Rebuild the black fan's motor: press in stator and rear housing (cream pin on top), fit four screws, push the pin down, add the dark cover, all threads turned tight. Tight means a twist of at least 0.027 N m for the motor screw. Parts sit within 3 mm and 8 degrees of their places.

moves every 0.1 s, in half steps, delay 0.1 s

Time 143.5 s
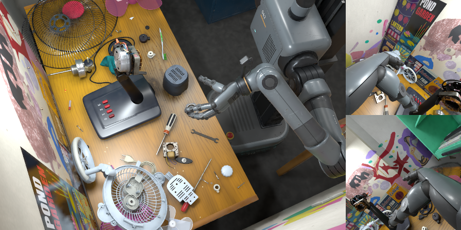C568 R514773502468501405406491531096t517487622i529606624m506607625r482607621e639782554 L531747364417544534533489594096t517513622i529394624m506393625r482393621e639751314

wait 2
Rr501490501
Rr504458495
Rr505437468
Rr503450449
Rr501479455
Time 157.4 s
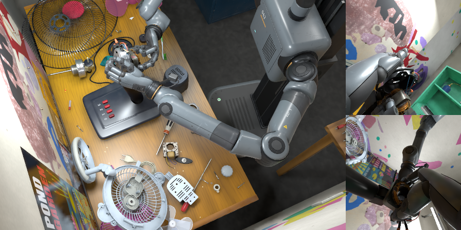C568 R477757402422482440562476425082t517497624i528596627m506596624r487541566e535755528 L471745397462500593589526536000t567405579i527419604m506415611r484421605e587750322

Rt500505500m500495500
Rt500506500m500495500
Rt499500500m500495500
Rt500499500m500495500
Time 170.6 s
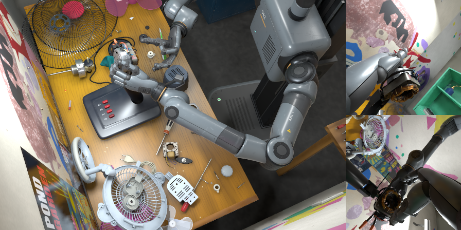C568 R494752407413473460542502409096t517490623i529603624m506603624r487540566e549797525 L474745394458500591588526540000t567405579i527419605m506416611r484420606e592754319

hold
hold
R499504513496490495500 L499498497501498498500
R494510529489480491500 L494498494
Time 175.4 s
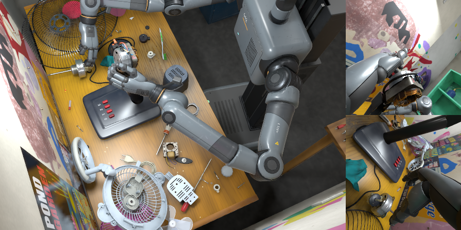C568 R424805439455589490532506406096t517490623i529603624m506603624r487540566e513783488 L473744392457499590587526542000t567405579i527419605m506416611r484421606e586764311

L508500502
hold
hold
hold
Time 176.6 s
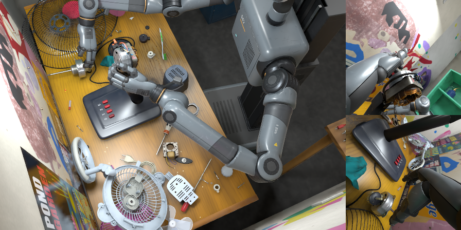C568 R422809439455589490532506406096t517490623i529603624m506603624r487540566e512788488 L473744392457499590587526542000t567405579i527419605m506416611r484421606e585765311

R502534501e500534500 L502498501e498504499
R502532501e500534500 Le500504500
R500528500e500530500 Le500502500
R500522500e500522500 L500500500e500502500
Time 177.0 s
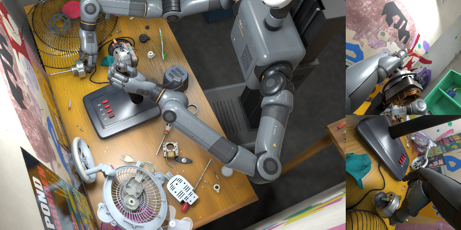C568 R422816439455588490532506406096t517490623i529603624m506603624r487540566e512795488 L473744392457499590587526542000t567405579i527419605m506416611r484421606e585766311

R500512500e500512500 L501500498
hold
L502500501
hold
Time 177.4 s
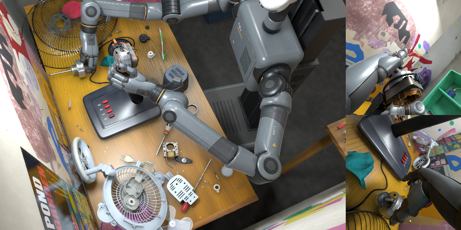C568 R422819439455588490532506406096t517490623i529603624m506603624r487540566e512797488 L473744392456499590587526542000t567405579i527419605m506416611r484421606e585766311

hold
hold
R497510498505500503500t500503501i500497501m500497501 L499500502
R491522495513500506500 L498500503
R485534491518502509500
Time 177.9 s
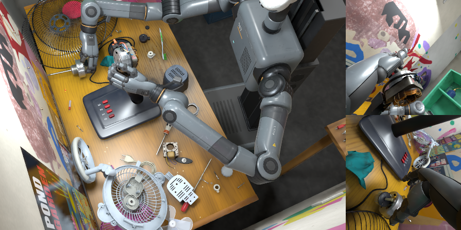C568 R422820439453588492532509406094t517491623i529602625m506602625r487540566e512796488 L472744392457499590587526542000t567405579i527419605m506416611r484421606e584767311

R481540489522502511500i500499500m500499500
R482540491518502509500t500501500
R484536495513502506500
R484532500
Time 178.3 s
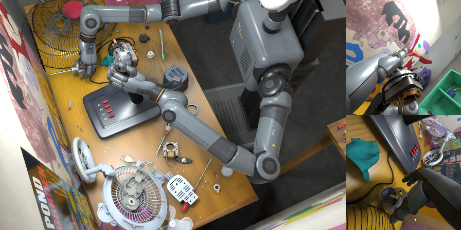C568 R418828438448585505530524407090t517494624i528600625m506600625r487540566e511794485 L472744392456499590587526542000t567405579i527419605m506416611r484421606e584767311

R483526501
R485524502
R486522501
R491516499
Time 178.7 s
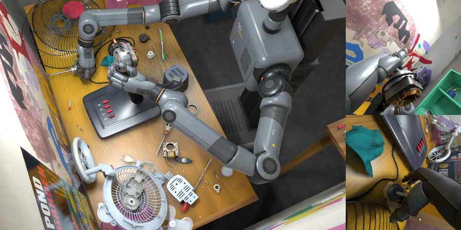C568 R414834438448585507529525408090t517494624i528600625m506600625r487540566e510790483 L472744393456499590587526542000t567405579i527419605m506416611r484421606e584767311

R497508501
Rr500500502
L497500501
Ri500498500m500498500
Ri500496500m500496500
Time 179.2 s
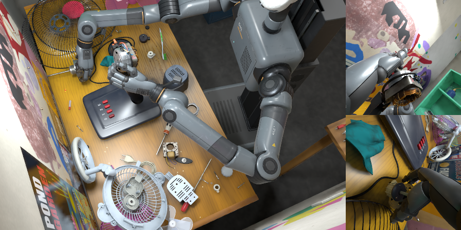C568 R413835438447585506529525408090t517493624i528599625m506600625r487540565e510789483 L473744393457499590587526542000t567405579i527419605m506416611r484421606e584767311

Ri500496500m500496500r500500501
Ri500496500m500496500
Ri500496500m500496500
Ri500496500m500496500
Ri500496500m500501500
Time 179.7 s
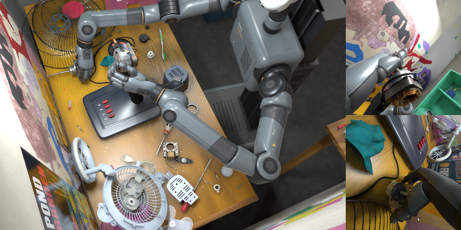C568 R413835438447585506529525408083t517493623i528592625m506594625r487540565e510790483 L472744392456499590587526542000t567405579i527419605m506416611r484421606e584767311

Ri500500499m500501500
Rt500521502i499492500m500490499r500501500
Rt501543500i499482500m500480497r500501498
Rt503555493i498472499m500472495r500500497
Ri498473498r500500497
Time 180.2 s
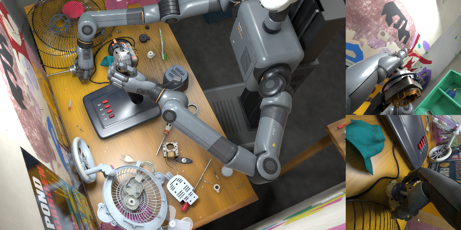C568 R413835438447585506529525408073t516501625i527590625m506592624r487541563e510790483 L472744393457499590587526542000t567405579i527419605m506416611r484421606e584767311

Rt504553490i498472497m500471494r500500497
Ri498472497r500500497
Rr500500497
R501500503
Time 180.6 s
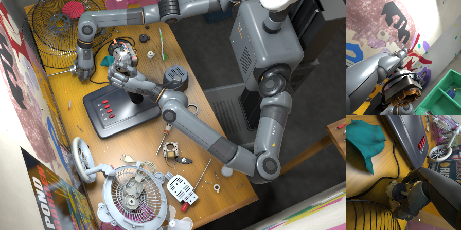C568 R413835438447585506529525408073t515501624i527589625m506592624r487541559e510790483 L472744393457499590587526542000t567405579i527419605m506416611r484421606e584767311

R505480503
R509454505t506552491r500501498
R510436503
R516432505
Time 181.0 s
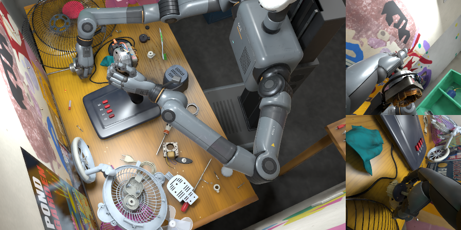C568 R415828439448585507529525408073t517501625i527589625m506592624r487542557e510790485 L472744393457499590587526542000t567405579i527419605m506416611r484421606e584766311

R525438508
R538444514e512534519
R550448518e516542524
R558450521
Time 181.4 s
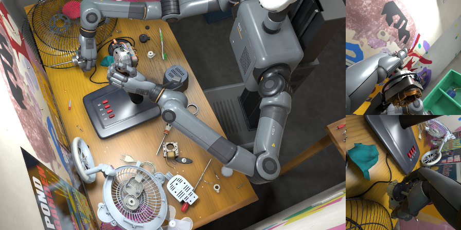C568 R422816441448585507529525408073t517501625i527589625m506592624r487542557e512796489 L472744393457499590587526542000t567405579i527419605m506416611r484421606e584767311

R551460517
R537470513
R517484506
R506494501
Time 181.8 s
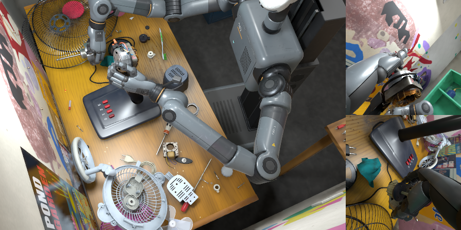C568 R430810444448585507529525408073t517501625i527589625m506592624r487542557e514801493 L472744393457499590587526542000t567405579i527419605m506416611r484421606e584766311

hold
hold
hold
L498500499 B498500500
L492500498 B495500500
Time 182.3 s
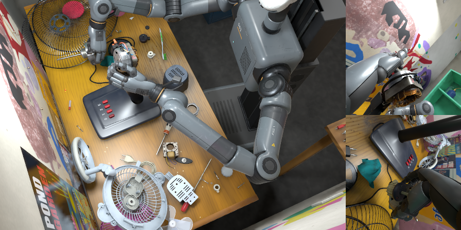C568 R430810444448585507529525408073t517501625i527589625m506592624r487542557e515801493 L472744393457499590587526542000t567405579i527419605m506416611r484421606e584766311

L488498497 B492500500
L483496497 B490500500
L478498494 B488500500
L474498493 B486500500
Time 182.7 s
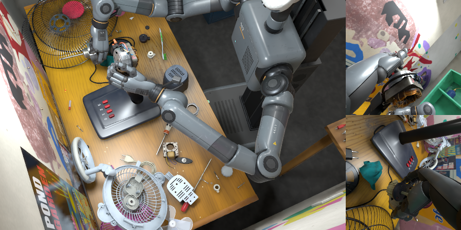C568 R434810445448585507529525408073t517501625i527589625m506592624r487542557e519801494 L472744393457499590587526542000t567405579i527419605m506416611r484421606e586764313

L474498493 B486500500
L478498494 B486500500
L478498494 B488500500
L482500496 B490500500
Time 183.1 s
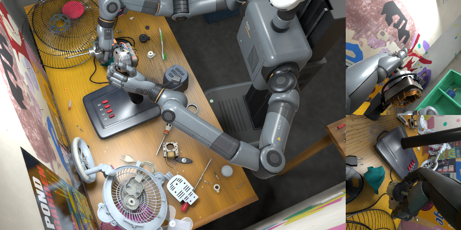C568 R440810446448585507529525408073t517501625i527589625m506592624r487542557e524801495 L472744393457499590587526542000t567405579i527419605m506416611r484421606e588760315

L486500496 B492500500
L490500497
Rt503552491i498472497m500472495r500501500
L500500500
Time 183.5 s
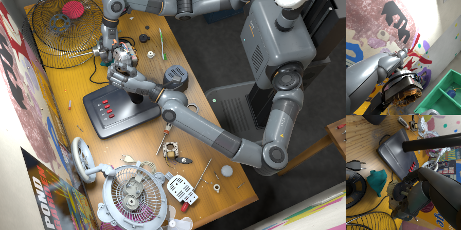C568 R442810447448585507529525408073t517501625i527589625m506592624r487542557e526801496 L472744393457499590587526542000t567405579i527419605m506416611r484421606e588759316

hold
hold
hold
R518480509500498500500 L504498500
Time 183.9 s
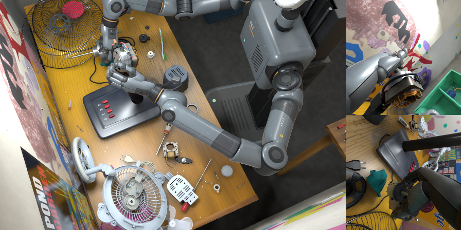C568 R442810447448585507529525408073t516501625i527589625m506592624r486543557e526801496 L472744392457499590587526542000t567405579i527419605m506416611r484421606e588759316

R538462518500496500500 L504498500
R560442532499494502500
R578428541499490502500e508498564 L504496500
R590424545499490502500e509480592
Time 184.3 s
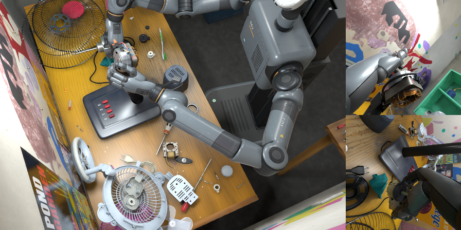C568 R451801451447585504533525409073t516501625i527589625m506592624r486543557e528802504 L472744392457499590587526542000t567405579i527419605m506416611r484421606e589759316

R593430547500490500500e513468602
R593434547498490499500e521458604 L502500501
R594438545498490499500e529448606
R599438546497490501500e538444603
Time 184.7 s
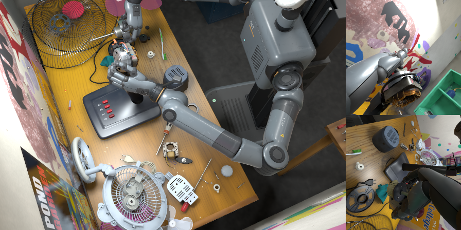C568 R471786460446584500539525411073t516501625i527589625m506592624r486543557e533793526 L472744392457499590587526542000t567405579i527419605m506416611r484421606e589759316

R601442545497490501500e543454587
R603444542497490501500e546460575
R604444537496492502500e552458572
R605446531496492502500e549462558
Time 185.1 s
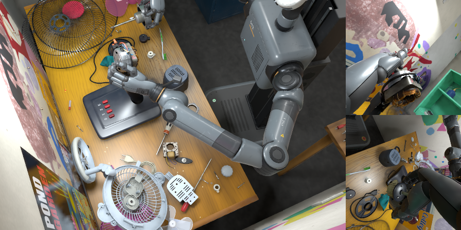C568 R492775469444583494545524414073t516501625i527589625m506592624r486543557e543784543 L472744393457499590587526542000t567405579i527419605m506416611r484421606e589759316

R609446522498492503500
R610450504497494505500
R606454483498496508500
R589462449497498510500
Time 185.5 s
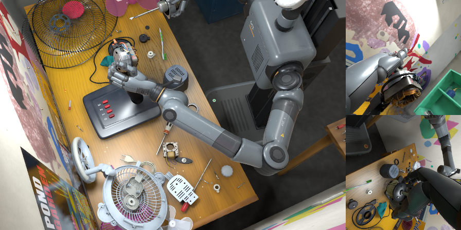C568 R515764471441580490548524416073t516501625i527589625m506592624r486543557e549780549 L472744393457499590587526542000t567405579i527419605m506416611r484421606e589759316

R569470418498502511500e468438483
R541480394498504511500e452424464 Le500498500
R518490382498506511500e439424442
R498496377499506509500e428436421
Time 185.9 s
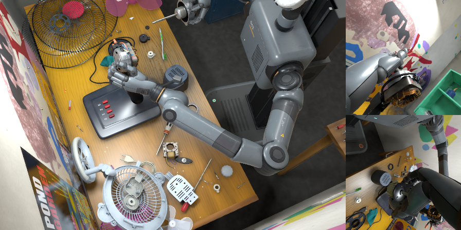C568 R527759453435575491544528415073t516501625i527589625m506592624r486543557e539765542 L473744393456499590587526542000t567405579i527419605m506416611r484421606e589759316

R486498377499506509500e426450399
R479500377499508509500
R475502384499508509500
R466496414500504507500
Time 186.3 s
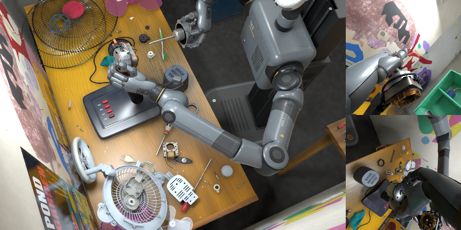C568 R523759428430571496537532413073t516501625i527589625m506592624r486543557e525755520 L472744392456499590587526542000t567405579i527419605m506416611r484421606e589759316

R462490447
R474492477496500502500
hold
hold
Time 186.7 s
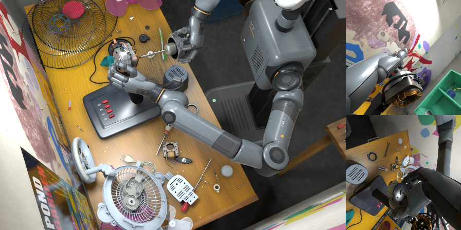C568 R517759418428570497535533413073t516501625i527589625m506592624r486543557e523754514 L472744392456499590587526542000t567405579i527419605m506416611r484421606e589759316

hold
Rt504551491i498472497
hold
R500496500
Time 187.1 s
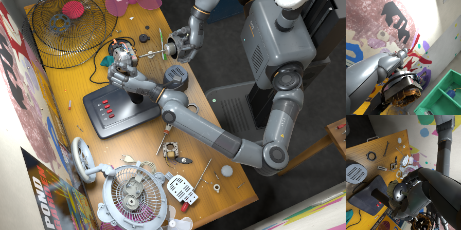C568 R517759418428570497535533412073t516501625i527589625m506592624r486543557e523754514 L472744392457499590587526542000t567405579i527419605m506416611r484421606e589759316

R498496499
hold
hold
R502498501
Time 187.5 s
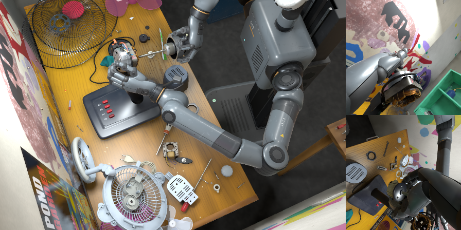C568 R516758418428570497535533412073t516501624i527589625m506592624r486543557e523754514 L472744392457499590587526542000t567405579i527419605m506416611r484421606e589759316

hold
R497498501500498504500
R489496498498496511500
R480492495497494512500
R473490491498494511500
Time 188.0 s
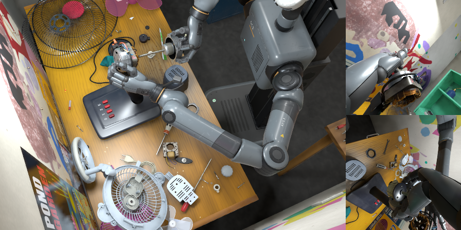C568 R514758417425565494536534413073t516501624i527589625m506592624r486543557e523754515 L472744392457499590587526542000t567405579i527419605m506416611r484421606e589759316

R467488485
R463486480
R462486477
R461486479
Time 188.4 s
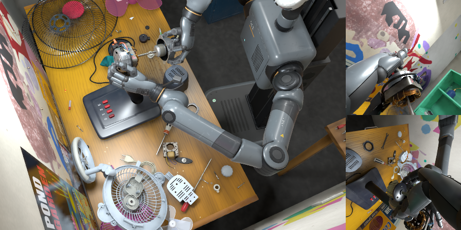C568 R506755413423564493536535414073t516501624i527589625m506592624r486543557e522754511 L472744392456499590587526542000t567405579i527419605m506416611r484421606e589759316

R472488485
R488492493
hold
hold
